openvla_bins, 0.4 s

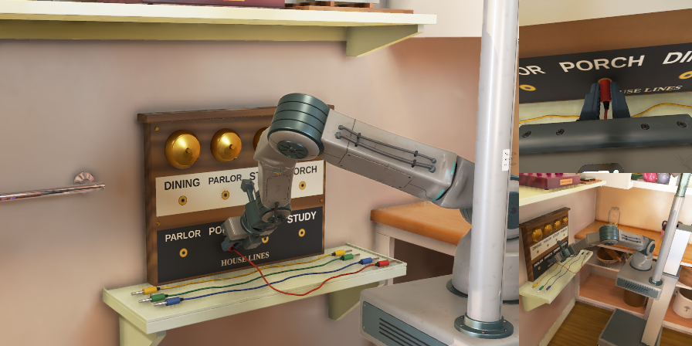R -70 172 1781, -45 48 76, 83 -9 55, 13. Base. Camera 551, 0 -99 -17

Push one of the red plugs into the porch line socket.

129 128 128 127 129 128 71 128 128 128
